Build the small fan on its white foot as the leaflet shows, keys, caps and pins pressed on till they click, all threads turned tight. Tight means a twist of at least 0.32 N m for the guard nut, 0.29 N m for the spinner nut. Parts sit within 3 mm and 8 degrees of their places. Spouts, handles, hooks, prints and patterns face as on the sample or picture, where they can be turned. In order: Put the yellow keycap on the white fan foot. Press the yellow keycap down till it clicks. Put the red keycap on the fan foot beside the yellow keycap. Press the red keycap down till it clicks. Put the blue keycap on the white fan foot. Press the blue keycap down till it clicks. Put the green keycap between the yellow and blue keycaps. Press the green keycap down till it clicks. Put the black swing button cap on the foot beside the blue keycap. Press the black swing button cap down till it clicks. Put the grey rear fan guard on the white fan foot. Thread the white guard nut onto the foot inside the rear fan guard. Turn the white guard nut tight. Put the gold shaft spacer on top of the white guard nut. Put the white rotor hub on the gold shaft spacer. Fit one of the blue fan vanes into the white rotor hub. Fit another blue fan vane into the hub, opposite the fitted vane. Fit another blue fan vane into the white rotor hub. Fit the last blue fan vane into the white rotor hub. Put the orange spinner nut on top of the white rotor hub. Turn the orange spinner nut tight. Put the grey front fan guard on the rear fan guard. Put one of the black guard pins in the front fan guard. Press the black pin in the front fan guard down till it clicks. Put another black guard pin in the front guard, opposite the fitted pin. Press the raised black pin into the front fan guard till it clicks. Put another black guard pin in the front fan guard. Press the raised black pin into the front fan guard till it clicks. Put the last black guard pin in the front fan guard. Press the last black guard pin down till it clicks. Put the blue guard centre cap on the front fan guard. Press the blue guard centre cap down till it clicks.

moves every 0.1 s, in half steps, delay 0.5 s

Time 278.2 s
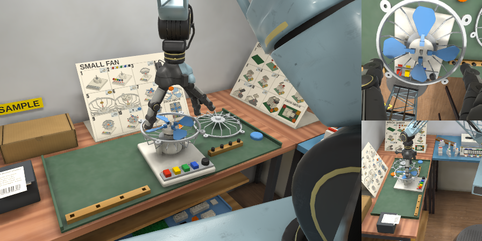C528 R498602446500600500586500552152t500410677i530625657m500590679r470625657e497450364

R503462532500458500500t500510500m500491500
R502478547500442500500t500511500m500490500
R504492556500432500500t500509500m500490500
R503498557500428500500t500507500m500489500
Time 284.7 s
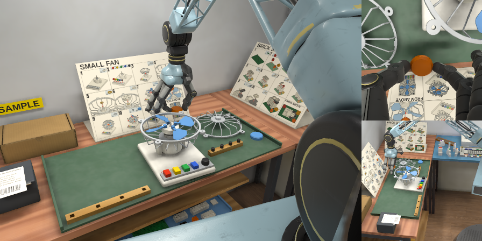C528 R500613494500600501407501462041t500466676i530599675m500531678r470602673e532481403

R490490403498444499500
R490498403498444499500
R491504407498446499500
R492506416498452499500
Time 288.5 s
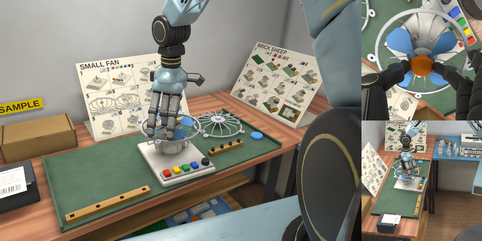C528 R495606450499600502468501405041t500466676i530595676m500531678r470596676e543453383

R500500500500500500500r500501500
Rt500499500
Rt500499500m500501500
Rt500497500m500503500
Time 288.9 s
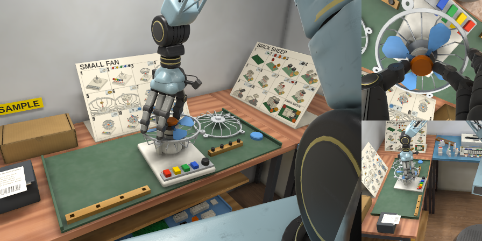C528 R495606450500600502442501418042t500466676i530595676m500531678r470595676e538452382

Rt500496500m500504500
Ri500504498m500503500r500503498
Rt500498500i500516492r500516491
Ri500517491r500520489
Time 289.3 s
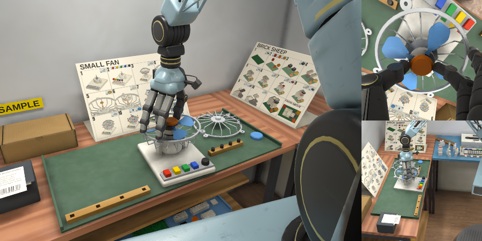C528 R495606450499600502442501419045t500465676i530595676m500533678r470596676e538452381

Ri500516490r500519488
R501498498i500513490r500514490
R501492498i500513490r500506495
R500486500
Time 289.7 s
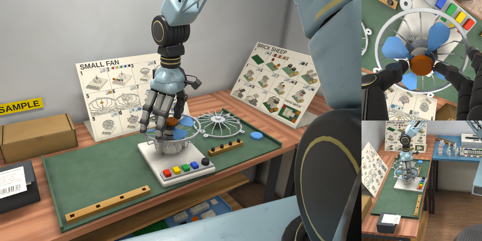C528 R495606450499600502442501419051t500461676i530597675m500536678r470597675e538452381

R500484500r500505496
R500486500500498500500t500502500i500502498m500498500r500505496
R500492500498482499500t500506500m500495500
R502496501496460499500m500495500e513506506
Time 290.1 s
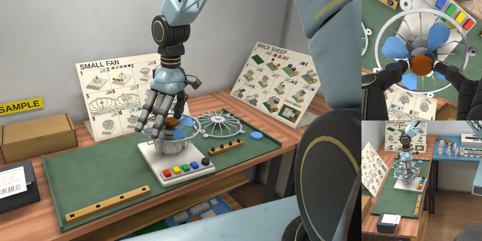C528 R495606450499600502442501419052t500461676i530617663m500536678r470618663e538452381

R503500503499438498500t500506500m500495500
R500500500501422498500t500503499i500501499m500496499r500501499
R500500500500414500500t500506499i500498501m500491498r500498502
R502502501500416500500t500501500i500502498m500499500r500502498
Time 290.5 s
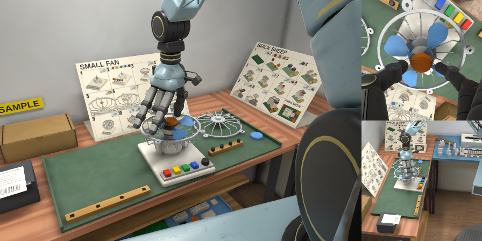C528 R494603450499600502443501418051t500462676i530624658m500536678r470624658e539450380

R502500501500430500500t500503499i500502498m500496499r500501499
R498500499500446500500t500499500i500503497m500503501r500503497
R498500499500470500500i500505496r500504497
Ri500503497
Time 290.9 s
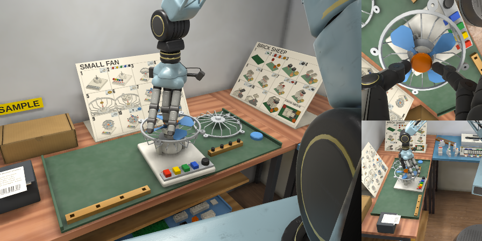C528 R495602450500600501487501401039t500468676i530622659m500530678r470623659e543452382

Rr500503497
Ri500505496r500501499
R502500501t500497500i500503497m500503500
Rt500494500i500506494m500506500
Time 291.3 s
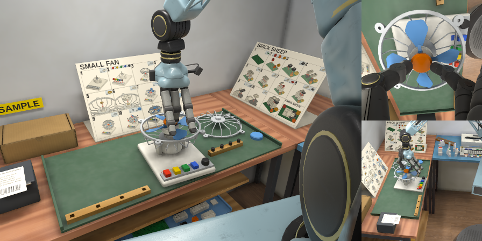C528 R495603450499600500534500406034t500470675i530619662m500527677r470622660e551455384

R500500500500504500500t500492500m500508500
R500500500500516500500i500505496
R500498500500528500500i500508493
R500498500500544500500i500505496
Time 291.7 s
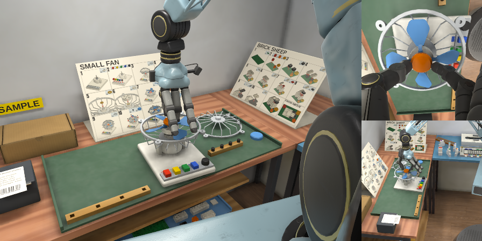C528 R495603450499600500535500406036t500469675i530619662m500529678r470625657e551455385

R498500499500554500500i500503497
R498500499500550500500
R500500500500538500500
R502504501500522500500
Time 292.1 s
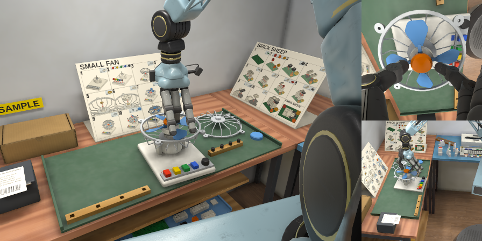C528 R495603450499600500528500404051t500462675i530620661m500536678r470625657e551455385

R500512500
R500518500
R500518500
R500516500
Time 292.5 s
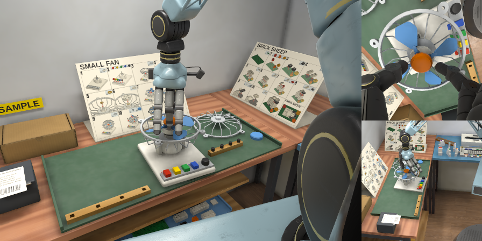C528 R494603450500600500494500400053t500461675i530624657m500537678r470625657e546453383

R500514500
R500508500500496500500
R502502501500490500500
R500498500500484500500
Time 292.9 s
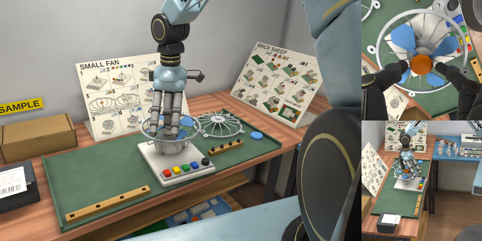C528 R495605450500600500487500401053t500461675i530624657m500537678r470625657e544454383

R501500498500482500500
R500500500500480500500
R500500500500480500500
R500498500500484500500
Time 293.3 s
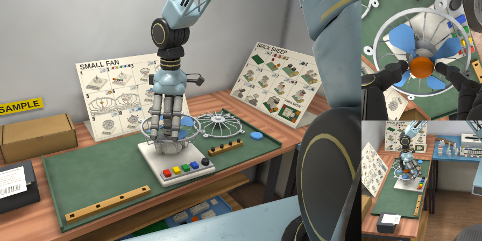C528 R495607450500600500489500401053t500461675i530624657m500537678r470625657e544455385

R500500500500488500500
R500500500
hold
hold
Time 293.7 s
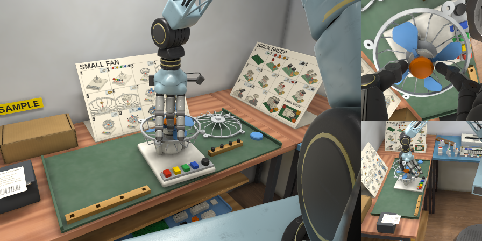C528 R495607450500600500503500400053t500461675i530624657m500537678r470625657e546456385

hold
hold
R498500499500510500500
R498498499500520500500
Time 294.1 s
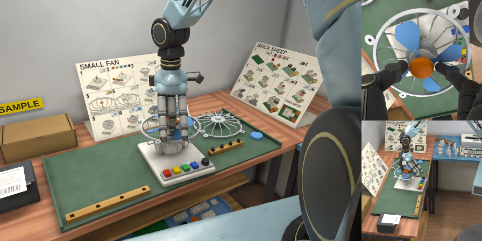C528 R495607450500600500510500400053t500461675i530624657m500537678r470625657e547456386

R498492499500516500500
R500484500
R502478501
R500476500
R501484498
hold
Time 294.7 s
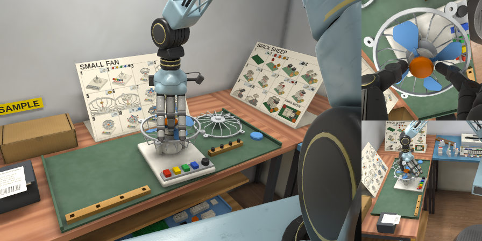C528 R494607450500600500503500400053t500461675i530624657m500537678r470625657e546456386

R500498500
hold
hold
hold
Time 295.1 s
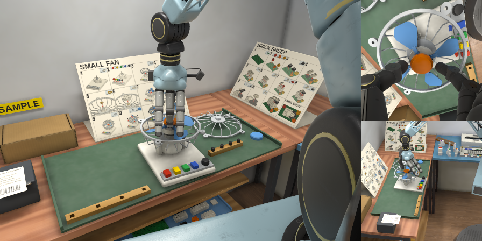C528 R494603450500600500500500400053t500461675i530624657m500537678r470625657e546454384

Rt500497500m500502500
R500498500500498500500t500501500m500498500
R500498500500480500500t500504500m500495500
R500498500500462500500m500495500
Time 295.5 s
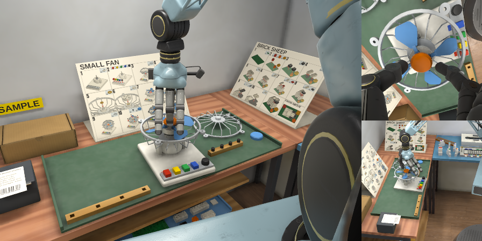C528 R494602450500600500500500400053t500461675i530624657m500537678r470625657e546453383

R502500501500454500500t500504500m500495500
R502502501500456500500t500504500m500495500
R500502500500470500500t500504500
Rt500500501m500499500
Rt500503500i500497503m500495499r500497503
Rt500501500i500501500m500499500r500500501
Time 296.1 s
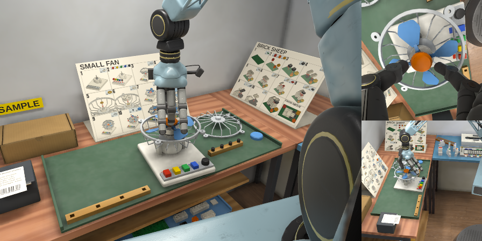C528 R494602450500600500514500401048t500463675i530624657m500534678r470625657e548454384

Ri500500499m500498500
Rt500501500i500501499m500502500r500501499
Rm500499500
R501504498t500505500m500496500
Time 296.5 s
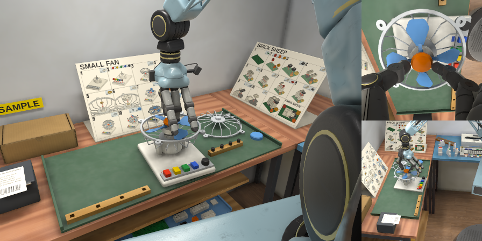C528 R494602450500600500535500406040t500466676i530624657m500529678r470625657e551455385

R501510498
R500514500t500505500m500496500
R500514500500504500500t500499500m500501500
R500512500500524500500t500502499i500501499m500496499r500501499
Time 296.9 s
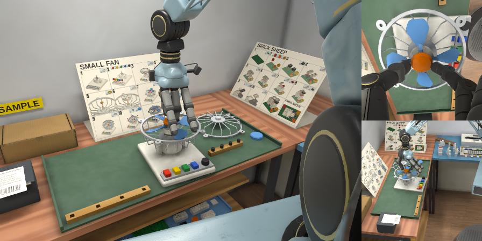C528 R494602450500600500535500406037t500467676i530622659m500528678r470624658e551455385

R500512500500548500500t500504499i500497502m500493499r500497503
R500510500500574500500i500494505r500494505
R500510500500592500500i500494505r500493506
R500510500499604502500i500497502r500494505
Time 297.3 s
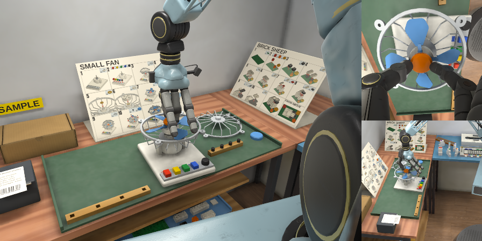C528 R494603450500600500535500406031t500471676i530623659m500526678r470623658e551456385

R500510500499608502500
R500510500500608500500i500499500r500497502
R500512500498608499500e440492486
R500510500498608499500
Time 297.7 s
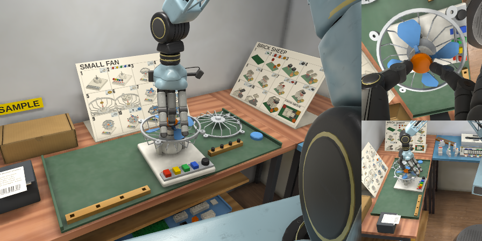C528 R494604450500600500505500400031t500471675i530617663m500525677r470620661e547454384

R501510498500610500500i500504497r500497502
R501512498500610500500r500496503
R501510498499608502500
R499510498498608501500
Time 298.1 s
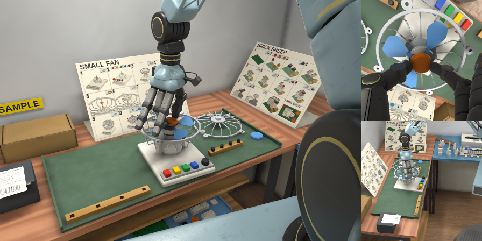C528 R494604450499600501436500424031t500471675i530610669m500525677r470614666e537451381

R499512498498608501500r500500499
R499512498498608499500
R497510495498608499500r500500499
R497512495500608500500r500495503
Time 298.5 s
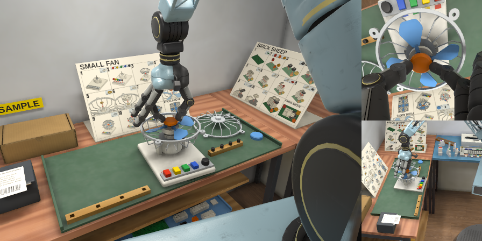C528 R494604450500600501400500491031t500471675i530608671m500525677r470611668e526449377

R497512497499608502500
R497510497499608502500e443512487
R497512497498610501500
R495512496498610499500
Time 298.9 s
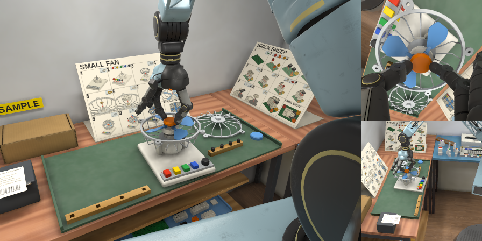C528 R495604451500600500422500562031t500471675i530608670m500525677r470609669e517449374

R495512496500608500500
R495512496499608502500
R494512498499608502500
R496512499498606501500
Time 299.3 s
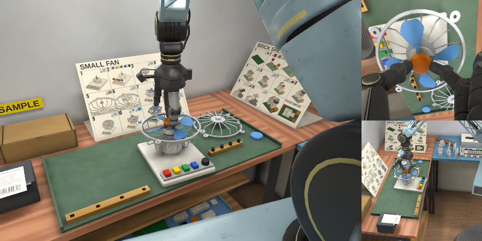C528 R495604451500600500487500599031t500471675i530608670m500525677r470605671e507450371

R496512499498604499500
R496512499498604499500e443530487
R494512498499604502500e444530485
R496512499499602502500
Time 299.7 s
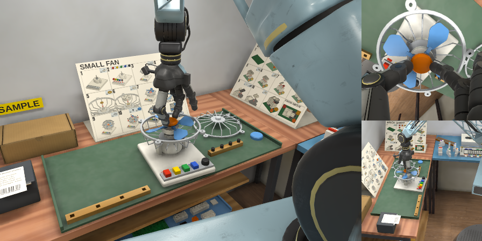C528 R495604450500600500561500580031t500472675i530608670m500526677r470604672e496453367

R496512499499602502500
R496512499498602499500
R496512499498600499500
R496512499499592502500
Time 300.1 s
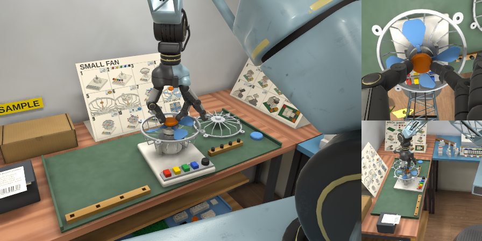C528 R495604450500600500599500517031t500472675i530608670m500526677r470604672e486457364

R496512499499578502500
R498512499500554500500
R498512499500526500500
R498512499500508500500
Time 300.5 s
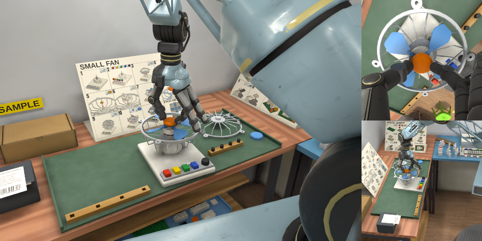C528 R495604450500600500585500447031t500472675i530608670m500526677r470604672e476462361

hold
hold
R498500499t500502500i500503498m500496500
R498492499500496500500t500501500i500501500m500499500e497498495
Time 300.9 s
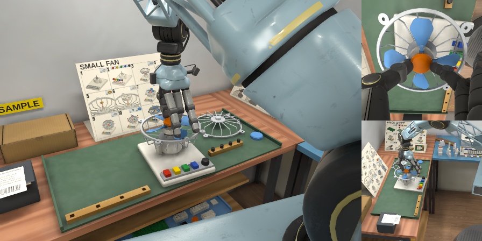C528 R495604450500600500545500410031t500471675i530608670m500526677r470604672e470467359

R498492499500476500500t500499500m500501500e505492497
R498496499500454500500
R502498501500428500500t500498500m500502500r500501499
R502500501500412500500t500498500i500509494m500502500r500511493
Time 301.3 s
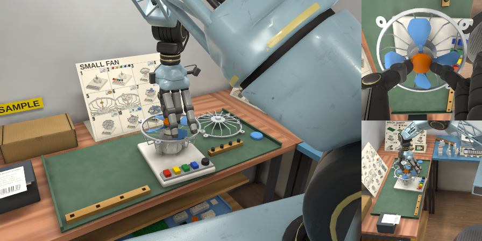C528 R495604450500600500541500409031t500471675i530608670m500526677r470604672e469467359

R500498500500404500500i500512491m500502500r500515490
R499498502502404501500i500512491r500515490
R502500501500402500500t500499500i500509492r500511492
R502500501500400500500i500506495e542478513
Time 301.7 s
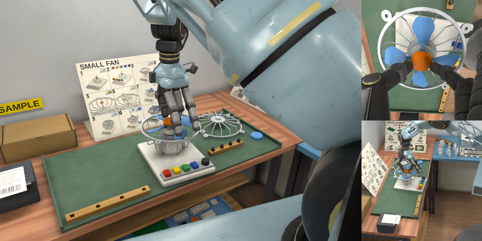C528 R494603450500600500556500417032t500471676i530608670m500526677r470604672e471465358

R500500500500398500500i500503497r500503497
R498500499500398500500i500505496r500503497
R500500500500400500500i500503497
R502498501500400500500r500505496
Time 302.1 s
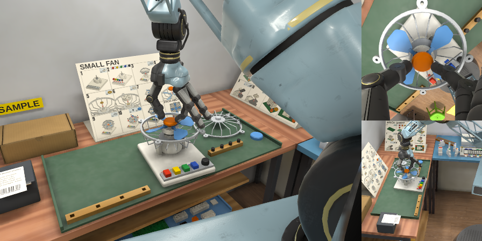C528 R494602450500600500595500469036t500469676i530618663m500528678r470617663e480459361

R500498500500398500500
R500500500502396501500r500503497
R500500500500394500500
R501500498500394500500
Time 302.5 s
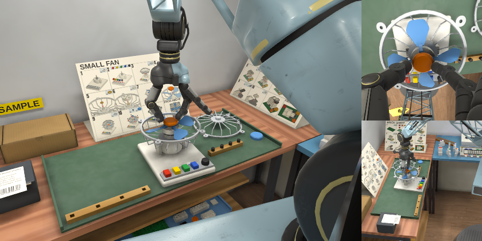C528 R494603450500600500591500541037t500469676i530622659m500528678r470621660e489455364

R500498500500394500500
R500500500500394500500
R500500500500394500500e541496515
R500500500500394500500
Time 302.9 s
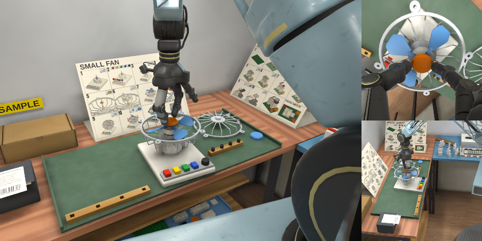C528 R494602450500600500540500592037t500469676i530625657m500529678r470625657e499451367

R501500498500394500500
R502500501500394500500
R502500501500394500500
R500500500501394498500
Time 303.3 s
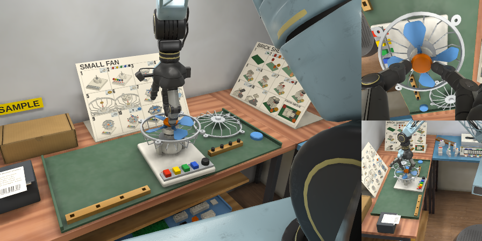C528 R494602450500600500465500594037t500469676i530625657m500529678r470625656e509449371

R501500498501394498500
R500500500500394500500
R502500501500394500500
R502500501500394500500
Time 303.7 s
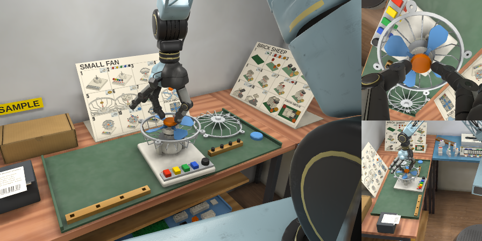C528 R494603450500600500409500542037t500469676i530625657m500529678r470625656e519449374

R501502498500394500500
R500502500500394500500
R502500501500396500500
R502498501500398500500e543512515
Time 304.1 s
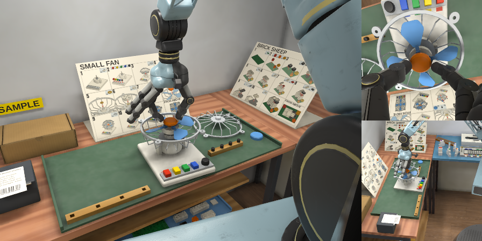C528 R494602450501600500406501467037t500469676i530625657m500529678r470625656e529449377

R500500500500404500500
R500500500501420498500
R500500500500442500500
R500500500500470500500
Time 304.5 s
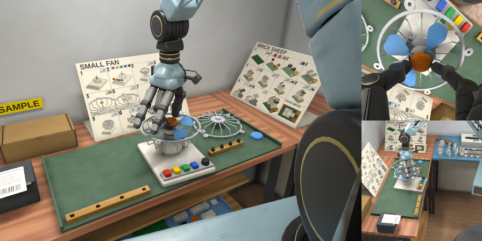C528 R494603450500600500455500411037t500469676i530625657m500529678r470625656e539451381

R502502501500490500500
hold
R499500498
hold
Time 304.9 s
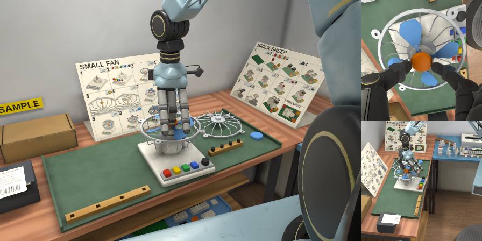C528 R494602450500600500522500402037t500469676i530625657m500529678r470625656e548454384

hold
hold
hold
R500504500t500502500m500499500
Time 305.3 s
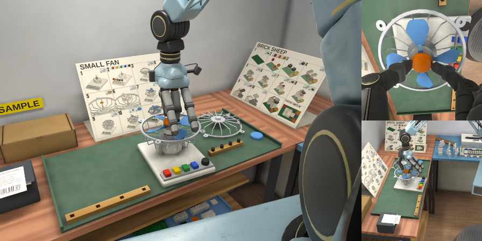C528 R494603450500600500535500406037t500469676i530625657m500529678r470625656e550455385

R500508500t500505500m500496500
R500512500
R500512500500504500500t500501500m500496500
R501510498500524500500t500501499i500499501r500498502
R500510500498548499500t500504499i500493506m500493498r500493506
R500510500498576499500r500493506
